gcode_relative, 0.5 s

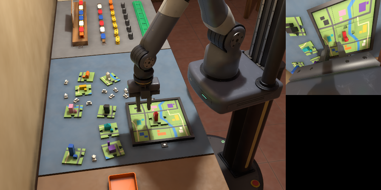R 425 65 941, 0 0 -100, -98 20 0, 27. Base. Camera 753 916 1768, -27 -71 -64, -93 36 -1

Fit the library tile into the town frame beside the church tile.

G91 G1 X106.9 Y-15.1 Z-21.0 A-0.2 B0.1 C2.3 S38.2
